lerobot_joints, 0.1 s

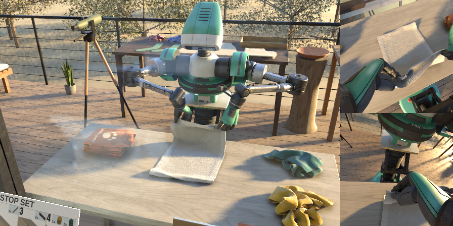R joints 102 27 -95 96 125 -100 -79, 365 -68 937, -3 -33 -94, -91 39 -11, 0, tips 16 40 124, 22 51 126, 3 48 126, -13 47 122, -27 47 109. L joints 62 79 -53 136 86 -71 65, 361 159 932, -40 -39 -83, -91 4 42, 0, tips 18 -46 123, 22 -55 127, 3 -45 125, -12 -47 122, -27 -47 109. Torso joints 220. Base. Camera 1795 398 1733, -84 -30 -45, -32 95 -4
{"right_j1.pos": 102.2, "right_j2.pos": 26.8, "right_j3.pos": -95.3, "right_j4.pos": 96.2, "right_j5.pos": 124.8, "right_j6.pos": -99.9, "right_j7.pos": -79.0, "right_grip.pos": 0, "right_thumb_x.pos": 16.2, "right_thumb_y.pos": 40.3, "right_thumb_z.pos": 123.9, "right_index_x.pos": 21.9, "right_index_y.pos": 50.5, "right_index_z.pos": 125.8, "right_middle_x.pos": 3.0, "right_middle_y.pos": 48.5, "right_middle_z.pos": 126.4, "right_ring_x.pos": -12.7, "right_ring_y.pos": 47.0, "right_ring_z.pos": 122.1, "right_little_x.pos": -26.8, "right_little_y.pos": 47.4, "right_little_z.pos": 108.9, "left_j1.pos": 62.3, "left_j2.pos": 78.7, "left_j3.pos": -53.1, "left_j4.pos": 135.9, "left_j5.pos": 86.4, "left_j6.pos": -71.4, "left_j7.pos": 64.8, "left_grip.pos": 0, "left_thumb_x.pos": 17.7, "left_thumb_y.pos": -46.4, "left_thumb_z.pos": 122.6, "left_index_x.pos": 22.4, "left_index_y.pos": -54.6, "left_index_z.pos": 126.9, "left_middle_x.pos": 3.0, "left_middle_y.pos": -45.5, "left_middle_z.pos": 124.5, "left_ring_x.pos": -12.2, "left_ring_y.pos": -47.5, "left_ring_z.pos": 122.0, "left_little_x.pos": -26.8, "left_little_y.pos": -47.3, "left_little_z.pos": 108.8, "t1.pos": 220.2, "forward.pos": 0.0, "left.pos": 0.0, "turn_left.pos": 0.0}

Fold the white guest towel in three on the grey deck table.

{"right_j1.pos": 103.3, "right_j2.pos": 27.0, "right_j3.pos": -94.8, "right_j4.pos": 99.8, "right_j5.pos": 124.9, "right_j6.pos": -100.1, "right_j7.pos": -75.9, "right_grip.pos": 0, "right_thumb_x.pos": 21.1, "right_thumb_y.pos": 78.4, "right_thumb_z.pos": 101.3, "right_index_x.pos": 18.0, "right_index_y.pos": 26.6, "right_index_z.pos": 113.7, "right_middle_x.pos": 5.4, "right_middle_y.pos": 35.9, "right_middle_z.pos": 118.7, "right_ring_x.pos": -12.7, "right_ring_y.pos": 46.8, "right_ring_z.pos": 122.0, "right_little_x.pos": -27.3, "right_little_y.pos": 46.9, "right_little_z.pos": 108.3, "left_j1.pos": 61.5, "left_j2.pos": 82.1, "left_j3.pos": -51.8, "left_j4.pos": 137.0, "left_j5.pos": 92.7, "left_j6.pos": -68.3, "left_j7.pos": 58.9, "left_grip.pos": 0, "left_thumb_x.pos": 20.9, "left_thumb_y.pos": -79.1, "left_thumb_z.pos": 102.6, "left_index_x.pos": 18.2, "left_index_y.pos": -25.1, "left_index_z.pos": 112.9, "left_middle_x.pos": 5.6, "left_middle_y.pos": -36.0, "left_middle_z.pos": 118.8, "left_ring_x.pos": -12.2, "left_ring_y.pos": -47.4, "left_ring_z.pos": 121.9, "left_little_x.pos": -27.1, "left_little_y.pos": -48.1, "left_little_z.pos": 108.8, "t1.pos": 220.1, "forward.pos": 0.0, "left.pos": 0.0, "turn_left.pos": 0.0}
